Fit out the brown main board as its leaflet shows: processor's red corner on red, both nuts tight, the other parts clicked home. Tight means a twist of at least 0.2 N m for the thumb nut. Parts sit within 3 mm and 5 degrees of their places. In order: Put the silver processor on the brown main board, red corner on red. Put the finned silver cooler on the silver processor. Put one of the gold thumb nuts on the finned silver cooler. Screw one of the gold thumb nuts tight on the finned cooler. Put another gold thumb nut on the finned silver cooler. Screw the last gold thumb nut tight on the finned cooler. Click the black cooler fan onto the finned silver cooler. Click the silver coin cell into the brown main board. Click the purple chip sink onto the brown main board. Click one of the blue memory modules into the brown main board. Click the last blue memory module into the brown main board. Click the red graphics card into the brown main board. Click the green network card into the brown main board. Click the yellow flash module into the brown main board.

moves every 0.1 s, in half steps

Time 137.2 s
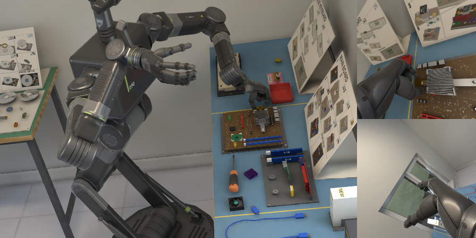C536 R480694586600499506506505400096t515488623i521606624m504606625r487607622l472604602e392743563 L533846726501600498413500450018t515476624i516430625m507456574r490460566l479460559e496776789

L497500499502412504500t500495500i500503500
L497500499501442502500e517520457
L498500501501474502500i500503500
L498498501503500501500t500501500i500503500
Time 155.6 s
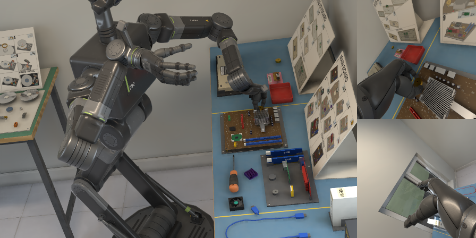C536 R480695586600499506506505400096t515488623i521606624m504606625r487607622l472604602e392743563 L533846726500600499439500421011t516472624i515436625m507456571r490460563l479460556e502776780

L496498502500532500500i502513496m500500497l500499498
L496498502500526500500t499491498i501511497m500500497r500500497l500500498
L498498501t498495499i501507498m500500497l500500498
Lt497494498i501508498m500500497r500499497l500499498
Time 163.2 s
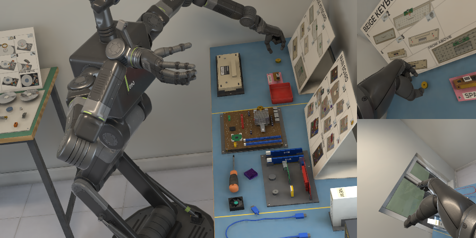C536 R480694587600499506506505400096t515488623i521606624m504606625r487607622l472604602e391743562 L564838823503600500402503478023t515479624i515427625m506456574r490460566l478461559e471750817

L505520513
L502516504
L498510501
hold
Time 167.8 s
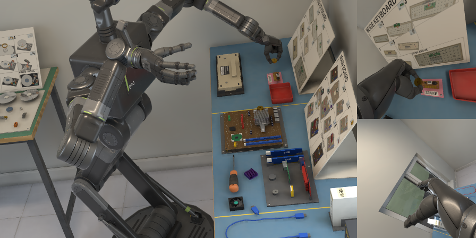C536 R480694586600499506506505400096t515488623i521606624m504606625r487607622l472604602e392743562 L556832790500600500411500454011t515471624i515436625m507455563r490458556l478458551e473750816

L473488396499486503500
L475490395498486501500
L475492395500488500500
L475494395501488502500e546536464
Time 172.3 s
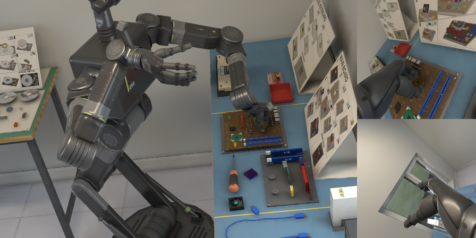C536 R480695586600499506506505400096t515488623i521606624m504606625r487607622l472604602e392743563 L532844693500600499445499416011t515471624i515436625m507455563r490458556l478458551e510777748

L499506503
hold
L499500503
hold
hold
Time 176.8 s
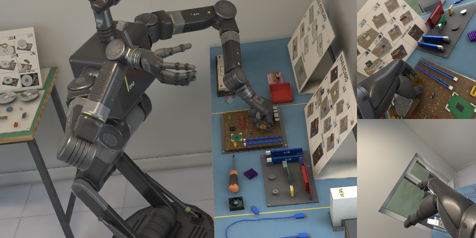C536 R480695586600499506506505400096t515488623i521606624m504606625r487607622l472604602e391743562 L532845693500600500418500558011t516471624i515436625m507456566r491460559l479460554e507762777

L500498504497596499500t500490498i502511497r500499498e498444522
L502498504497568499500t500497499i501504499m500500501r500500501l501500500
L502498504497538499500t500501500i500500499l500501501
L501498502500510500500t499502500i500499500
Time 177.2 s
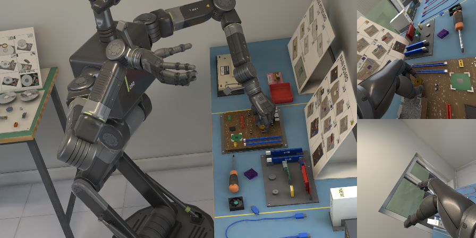C536 R480695586600499506506505400096t515488623i521606624m504606625r487607622l472604602e392743562 L532845693501600499449502586013t517472624i515434625m507456566r491460559l479460554e508753779

L501498502500486500500t499502500i500499500l500500501
L498500501501456502500t499503500i500499500
L499498503498426501500i500498500
L500498500498404501500t500501500e500556479
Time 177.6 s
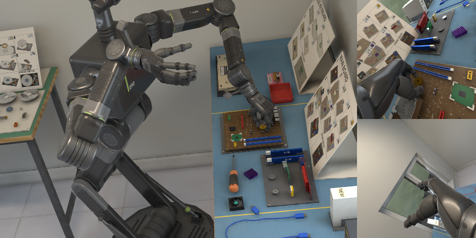C536 R480695586600499506506505400096t515488623i521606624m504606625r487607622l472604602e392743563 L532846694500600499421501562017t516475624i515432626m507456567r491460560l479460554e506760780

L501496497500390500500
L500498496500386500500i500499500m500500503r500500502l500500502e519546426
L499498498500384500500m499500505l500500503
L500498500500384500500t499500500m499500505e514542408
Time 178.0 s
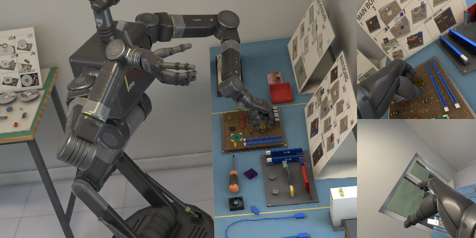C536 R480695586600499506506505400096t515488623i521606624m504606625r487607622l472604602e392743563 L532845693500600498401500486017t516475624i515431626m506456570r491460561l479460556e509770768

L498498501501386502500m500500502r500500502l500500502
L498498501501390502500m500500502l500500502e504538414
L496500500501402502500t500498500i500504500m500500503r499500504l500501502
L497498499503430501500t500496500i500506500
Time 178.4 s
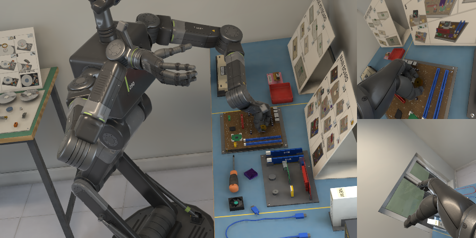C536 R480695586600500506506505400096t515488623i521606624m504606625r487607622l472604602e392743563 L532845693501600498436499423015t515474624i515432626m506457574r490460565l478461559e509778752

L498498501503460501500t500496500i500506500m500500501
L499498503501482502500t500496500i500504499r500500501
Lt500498500i500504499
Lt501493498i501509497m500500498r500500498l501499499
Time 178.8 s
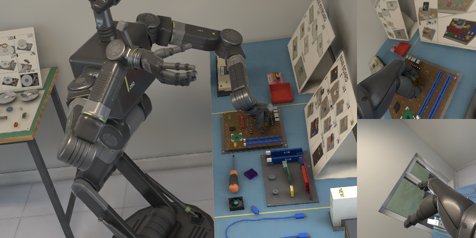C536 R480695586600499506506505400096t515488623i521606624m504606625r487607622l472604602e392743563 L532845693500600499446499416012t515473625i515435626m506457574r490460566l478461559e509780748

Lt502487496i502514496m500500497r500500497l501499497
L498498501500502500500t502486496m500500497r500500497
L498498501499508498500i502514496m500500497r500500497l501500498
L498498501499520498500m500500497r500500497l501500498
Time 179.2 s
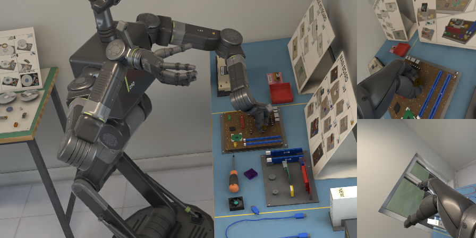C536 R480695586600499506506505400096t515488623i521606624m504606625r487607622l472604602e392743563 L532845693500600499444499417010t515471624i515436625m506456571r490460563l479460556e509780748

L501498502500546500500m500500497r500500497l500500498e505480527
L500498500500574500500m500500497r500500497l500500498
L501498502499596498500e504462566
L499498503499606498500m500500497r500499497l500499498
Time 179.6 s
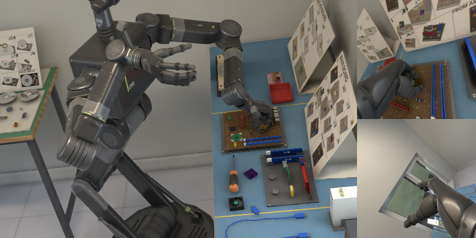C536 R480695586600499506506505400096t515488623i521606624m504606625r487607622l472604602e391743562 L532845693500600499408500461011t516472624i515437625m507456567r490460559l479460554e510775757

L499498503499612498500e493456588
L498498501499614498500t499486496m500500497l500499498
L498498501499614498500e481458583
L499498503499614498500m500499498r500499499l500499499
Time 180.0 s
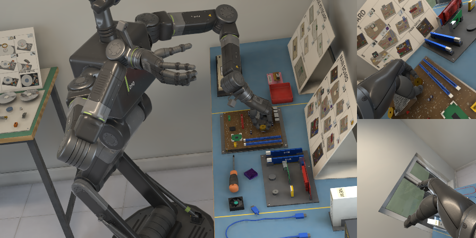C536 R480695586600499506506505400096t515488623i521606624m504606625r487607622l472604602e391743562 L532845693501600500408501540010t515471624i515437625m507456564r490459557l478459551e508766774

L499498503500608500500e489448547
L499498503500598500500t500490498i502511497
L501498502497568499500t500497499i501504499
L501498502497536499500t500501500i500500499m500501501r500501501l500501500
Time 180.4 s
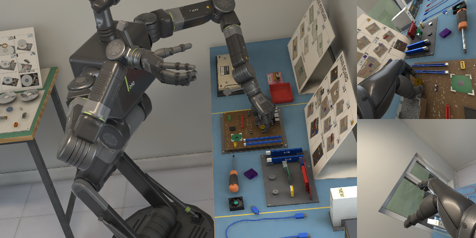C536 R480695586600499506506505400096t515488623i521606624m504606625r487607622l472604602e391743562 L532846693501600499447502585012t516472624i515435626m507455563r490458556l478458551e507756780

L501498502498508501500t500502500i500499500
L499498503501486502500i500499500
L498498501501456502500t500502500i500498500
L498500501501426502500t500503500i500498500e495546498
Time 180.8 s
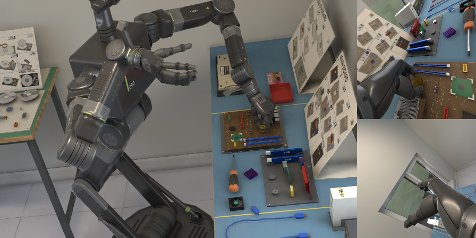C536 R480695586600499506506505400096t515488623i521606624m504606625r487607622l472604602e391743562 L532845693500600500438501579014t516473624i515433626m507456564r490459557l478459551e506758781

L501498502498402501500t500501500i500498500
L502496499497390499500e512548450
L500498500500386500500i500499500m500500503r500500502l501501503
L499498498500386500500t500501500m500500506r500500504e521542412
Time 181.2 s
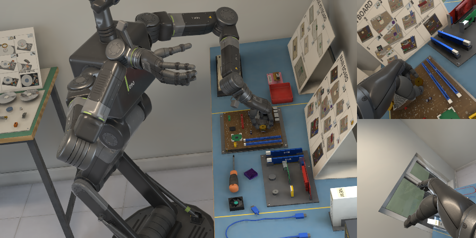C536 R480695586600499506506505400096t515488623i521606624m504606625r487607622l472604602e391743562 L532845694500600498401500517016t516475624i515431626m507456564r490459558l478460552e508768773

L499500498501384502500t499501500m500500506l501501506
L499500498501386502500m499500506r500500505
L498498501502390504500m499500505r500500504e501540413
L496498502504402503500t500498501i500504500r500500504l500500503
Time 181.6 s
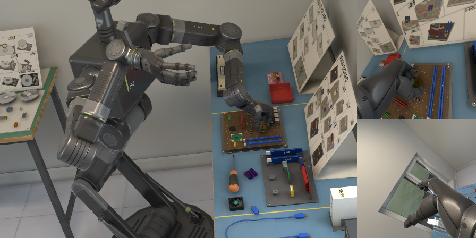C536 R480695586600499506506505400096t515488623i521606624m504606625r487607622l472604602e392743563 L532845693500600498425499434017t515475624i515431626m506457573r490460564l479461558e509777755

L498498501503430501500t500496501i500506500
L498500501501460502500t500495500i500506500
L499498503500490500500t500498499i500502499
L499498503500514500500t501493498i501507498r500500499l500500499
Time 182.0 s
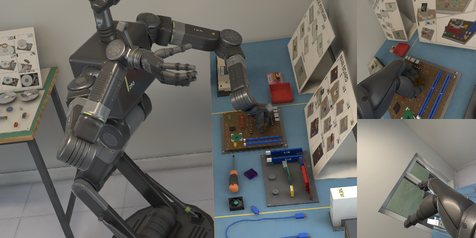C536 R480695586600499506506505400096t515488623i521606624m504606625r487607622l472604602e391743562 L532845693500600499442499418012t515473624i515435626m506457574r490460566l479461560e508780749

L499498503500546500500t501488497i501512496m500500497r500500497l500500497e507480526
L499498503499574498500t501485496i502515496l501500497
L499498503501596497500m500500497r500500497
L499498503501608497500t500487497i502512497m500500497r500500497l501499498e500458580
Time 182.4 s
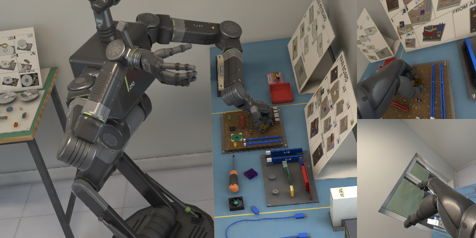C536 R480695586600499506506505400096t515488623i521606624m504606625r487607622l472604602e391743562 L532846693501600499408500460011t516472624i515437625m506456571r491460562l479461557e509776757

L499498503500614500500t500486496i502513496m500500497l501500498
L497498504500616500500m500500497r500500497l500500498e488450591
L497498504499614498500m500500497l500500498
L499498503499614498500t499486496m500500497r499500497l500500498
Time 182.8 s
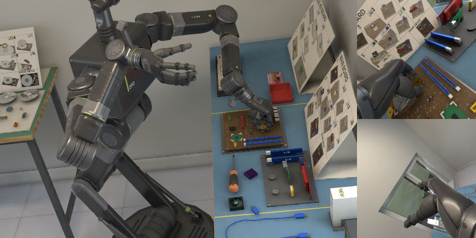C536 R480695586600499506506505400096t515488623i521606624m504606625r487607622l472604602e391743562 L532846693500600500408500540010t517471624i515436625m506456567r491460559l479460554e507766774

L500498504499610498500e488448550
L500498504499598498500t499490497i502510497m500500498r500499499l500500499
L502496504497568499500t500497499i501504499m500500501r500500501
L502496504498540501500t500501500i500501500l500500501
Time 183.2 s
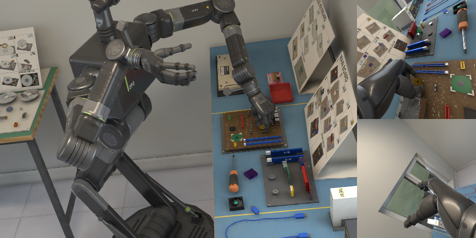C536 R480695586600499506506505400096t515488623i521606624m504606625r487607622l472604602e391743562 L532846693501600499447501585011t517471624i516435626m506456565r490460558l479460553e507756780

L501498502498510501500t500502500i500499500r500500501
L501498502500486500500t499502500i500499500
L498500501500456500500t499502500i500498500
L498498501500428500500t499503500i499498500
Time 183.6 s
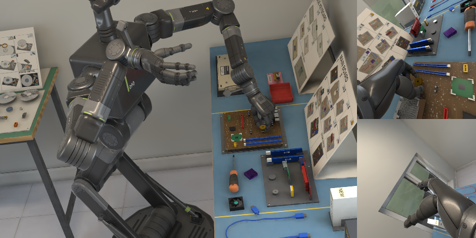C536 R480695586600499506506505400096t515488623i521606624m504606625r487607622l472604602e392743562 L532846693501600499438501578015t517474624i516433626m506456566r490460559l478460554e506759781

L498498501498404501500t500502500e503548476
L500498500498390501500t500501500i500499500m500500502r500500501l501500501
L501498497500386500500t499500500m500501503r500500503l500500502
L499498498501384502500m500502504r500500504e519546413
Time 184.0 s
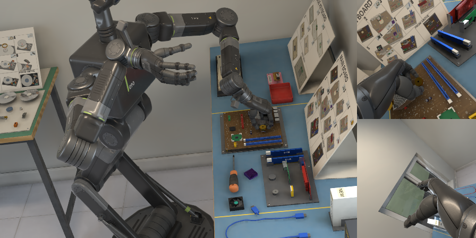C536 R480695586600499506506505400096t515488623i521606624m504606625r487607622l472604602e392743563 L532846694500600498401500516017t517476624i515431626m506457568r490460560l479460555e507769773

L499498498501384502500m500501504l500500502
L500498500501386502500t499500500m500500502r500500503
L498500501503392501500m500500502l500500502e502540415
L498500501503404501500t499498500i499504499m500499503r500500503l500501503
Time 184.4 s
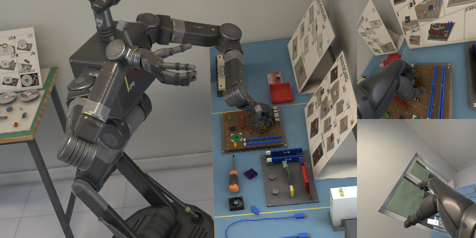C536 R480695586600499506506505400096t515488623i521606624m504606625r487607622l472604602e392743563 L532845694501600499425500434016t515476624i516431626m506458572r490460565l478461557e509778756

L497498499501430502500t500496500i500507499
L496498502501460502500t500496500i500506500
L498498501500482500500t500496500m500499501
Lt500498499i500502499
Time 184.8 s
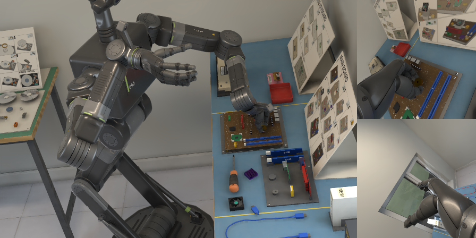C536 R480695586600499506506505400096t515488623i521606624m504606625r487607622l472604602e392743563 L532845693500600499445499416012t515473624i515435626m506457574r490460566l478461559e508781748

Lt501493498i501508497m500500498r500500498l501499499
Lt502488497i502513496m500500497r500500497l501499497
Lt502487497i502513496m500500497
Lt502487497i502513496m500500497r500500497l501500497
Lm500500497r500500497
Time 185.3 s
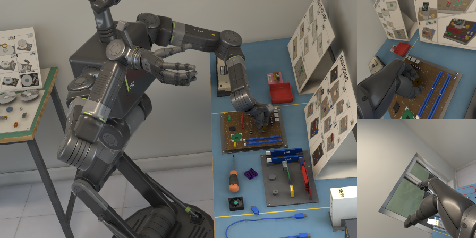C536 R480695586600499506506505400096t515488623i521606624m504606625r487607622l472604602e392743563 L532846693500600499445499416011t515472624i516436625m506456570r491460563l479461556e508781748

Lm500500497l500500498
L498498501m500500497r500500497l500500498
hold
Lm500500497r499500497l500499498
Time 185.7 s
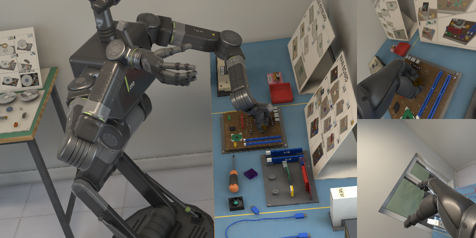C536 R480695586600499506506505400096t515488623i521606624m504606625r487607622l472604602e392743563 L532846693500600499445499416011t515471624i516436625m507456567r491460559l479460553e508781748

hold
L498498501500504500500m500500497r500499498l500499498
L498498501500512500500
L498498501500532500500
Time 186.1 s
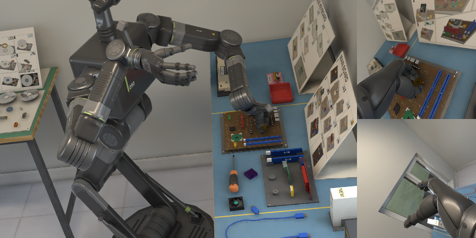C536 R480695586600499506506505400096t515488623i521606624m504606625r487607622l472604602e392743563 L532846693500600499440499420010t515471624i516436625m507456564r490459557l479459551e508781749

L498498501500560500500m500499499r499499499l500499499e507474537
L498498501499584498500
L499498503499602498500
L499498503499612498500i502514496r500498499e496456586
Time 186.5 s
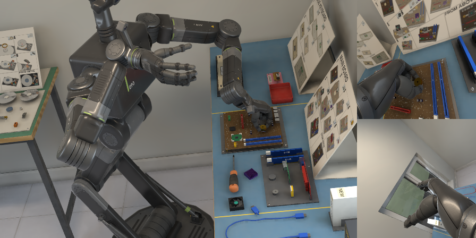C536 R480695586600499506506505400096t515488623i521606624m504606625r487607622l472604602e391743562 L532846693500600499404500471011t516471624i515436625m507455563r490458556l478458551e509775760

L498498501501614497500
L498498501501614497500
L499498503500614500500e483452577
L499498503500612500500
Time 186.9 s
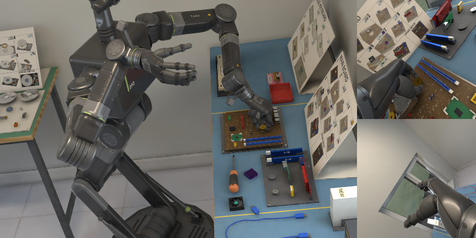C536 R480695586600499506506505400096t515488623i521606624m504606625r487607622l472604602e391743562 L532846693500600500413500549011t516471624i515436625m507455563r490457556l478458550e507766776

L498498501498604501500
L501498502497584499500t500494498i501507498e502448512
L501498502497552499500t500501500i500501500
Lt500501500i500499500
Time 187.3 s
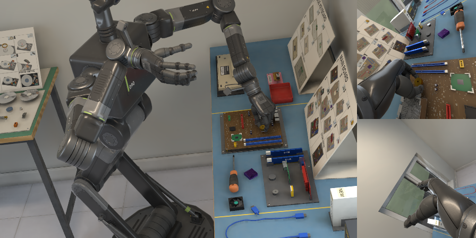C536 R480695586600499506506505400096t515488623i521606624m504606625r487607622l472604602e392743562 L532846693501600499449501586012t517472624i515435626m507455563r490457556l478458550e507756780

L500498500500498500500t499501500i500499500
L498500501501472502500t499502500i500498500
L498498501499440503500t499502500i500497500
L501498502498414501500t500502500i500498500e496552488
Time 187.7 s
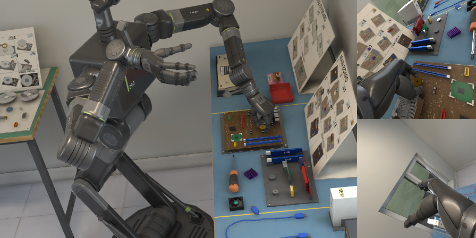C536 R480695586600499506506505400096t515488623i521606624m504606625r487607622l472604602e392743562 L531846693500600499433500574015t516474624i515433626m507455563r490457556l478458550e506761781

L503498501499396498500m500500501r500501501l500500501
L502498499500388500500t499501500i500499500m500501505r500502504l500501503e516548437
L499498498500384500500m500502507r500501503l501503504
L499496498500384500500m500501507r500501506l500501504e517544409
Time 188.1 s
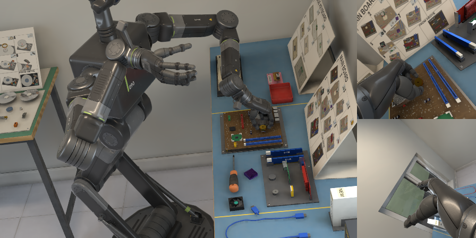C536 R480695586600499506506505400096t515488623i521606624m504606625r487607622l472604602e392743563 L532846693500600498400500496017t515475624i515431626m507457569r490458559l478460554e508771771

L497498499501384502500m500500505l500501502
L498498501501388502500m500499504l500500502
L498500501502394504500r500500502e499536419
L498500501504416503500t500496500i500506500m499500502r500501503l501500504
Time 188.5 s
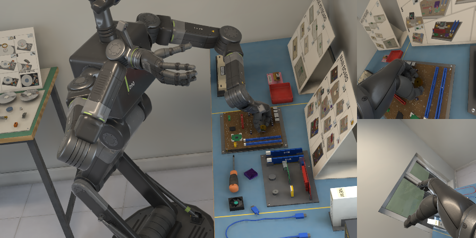C536 R480695586600499506506505400096t515488623i521606624m504606625r487607622l472604602e392743563 L532846693500600498431499427017t515475624i515431626m507456573r490459564l478461556e508779754

L498498501503446501500
Li500506500
L499498503500502500500t500496500i500501499
L498498501500530500500t500497499i501506498
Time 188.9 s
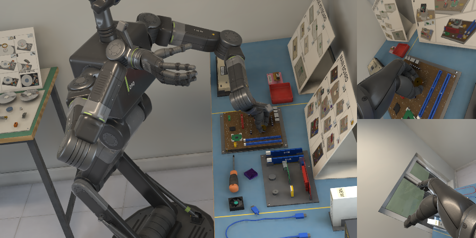C536 R480695586600499506506505400096t515488623i521606624m504606625r487607622l472604602e392743562 L532846693500600499442499418012t515472624i515434626m506457574r490460566l479461559e508781749

L498498501500560500500t500492498i501511497m500500498r500499498l500500498
L499498503499586498500t500489497i502515496m500500497r500500497e506466558
L499498503499602498500t500491498i502512497m500500497r500500497l501500497
L499498503499612498500t500489497i502512496m500500497r500500497
